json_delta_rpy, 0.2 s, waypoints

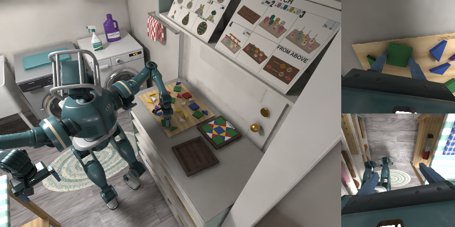R 307 -370 313, 0 0 -100, 0 -100 0, 110. L 216 405 32, -1 0 -100, -83 56 0, 59. Base. Camera 912 -261 1099, -49 50 -72, 71 70 0

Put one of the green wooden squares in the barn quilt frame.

{"left": {"position": {"x": 32.0, "y": -1.6, "z": 30.6}, "grip": 0.52}}
